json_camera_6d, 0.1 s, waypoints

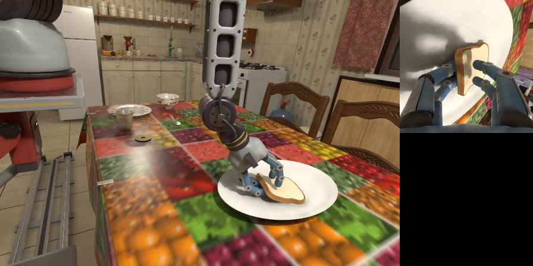R 181 133 594, 57 72 38, 81 -57 -12, 24, tips 18 -20 147, 18 20 146, -18 20 146, -18 -20 146. Base. Camera 369, 6 -92 -37
{"arm": {"position": [0.181, 0.133, 0.594], "rotation": [-0.133, -0.380, 0.915, 0.809, -0.575, -0.121], "gripper": 0.024, "thumb": [0.018, -0.020, 0.147], "index": [0.018, 0.020, 0.146], "middle": [-0.018, 0.020, 0.146], "ring": [-0.018, -0.020, 0.146]}, "base": [0.000, 0.000, 0.000]}

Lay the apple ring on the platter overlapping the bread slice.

{"arm": {"position": [0.164, 0.126, 0.588], "rotation": [-0.134, -0.375, 0.917, 0.884, -0.463, -0.059], "gripper": 0.024, "thumb": [0.018, -0.019, 0.147], "index": [0.018, 0.019, 0.146], "middle": [-0.018, 0.019, 0.146], "ring": [-0.018, -0.019, 0.146]}, "base": [0.000, 0.000, 0.000]}
